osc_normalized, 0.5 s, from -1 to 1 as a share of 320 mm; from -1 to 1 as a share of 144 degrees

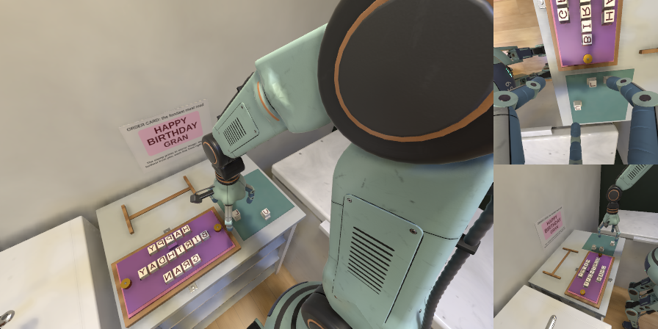R 328 20 1008, 1 0 -100, 81 -58 1, 103, tips 0 -59 147, 52 30 147, -52 30 147. Base. Camera 37 165 1544, 56 -39 -73, -57 -82 0

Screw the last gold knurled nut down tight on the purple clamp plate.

[-0.003, -0.003, 0.005, 0.000, 0.000, 0.000, -0.46, 0.000, 0.000, 0.000, 0.000, 0.000, 0.000, 0.000, 0.000, 0.000, 0.000, 0.000, 0.000]
